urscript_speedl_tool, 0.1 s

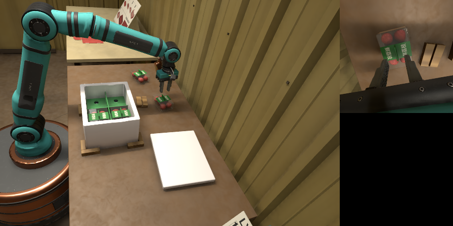R 79 697 1000, 1 100 0, -87 0 -50, 34. Base. Camera 810, 10 65 75, 99 -15 0

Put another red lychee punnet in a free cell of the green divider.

speedl(in_tool([-0.003, 0.004, 0.096, 0.00, 0.00, 0.00]), a=5)
rq_move(175)
set_base([0.000, 0.000, 0.00])
